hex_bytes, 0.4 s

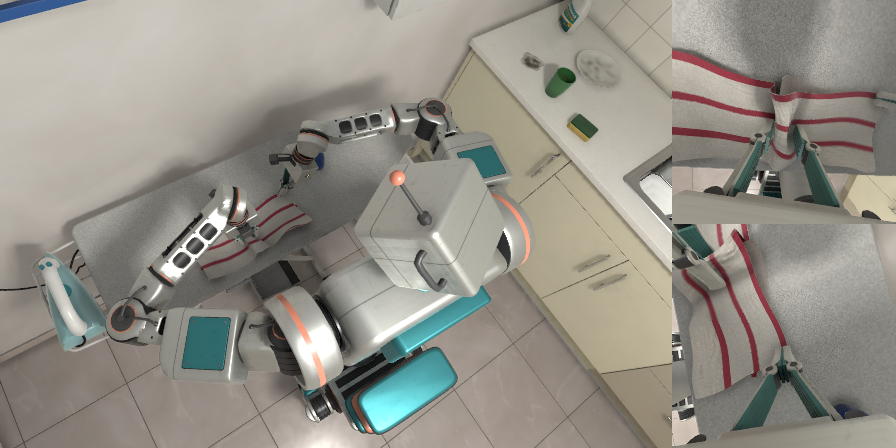R 38 1242 664, -27 95 -16, -52 -1 85, 0. L -56 1237 506, 14 99 9, 82 -17 55, 34. Camera 2141, 15 90 41, 99 -17 0

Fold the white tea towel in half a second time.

7ED7F67FA800800800FF1800800800800800800C46
